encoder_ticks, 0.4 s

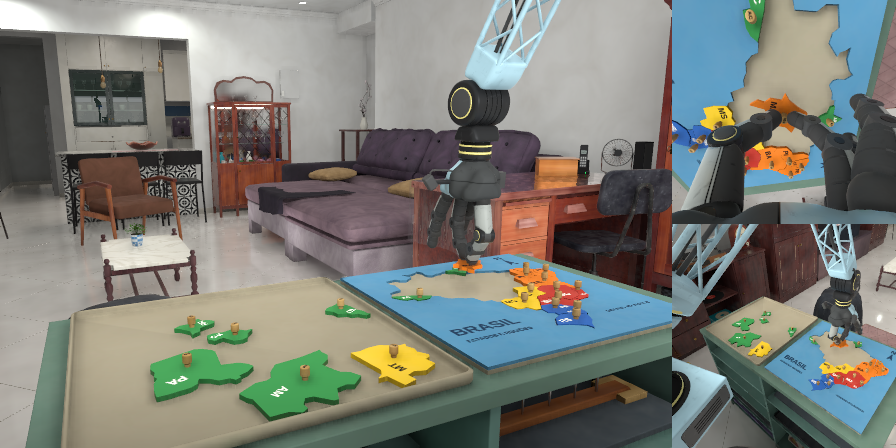R joints 36 44 12 104 -16 30 14, 663 -301 82, 5 -2 -100, 89 -46 5, 6, tips 0 -15 175, 30 94 176, 0 14 177, -30 100 175. Torso joints 536. Base. Camera 102 550 326, 73 -66 -19, -67 -74 -1
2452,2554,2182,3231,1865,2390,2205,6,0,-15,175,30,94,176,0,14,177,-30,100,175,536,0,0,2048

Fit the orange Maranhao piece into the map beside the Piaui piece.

2566,2602,2233,3155,1825,2431,1996,0,0,-5,171,30,94,176,0,-2,170,-30,99,175,536,0,0,2048
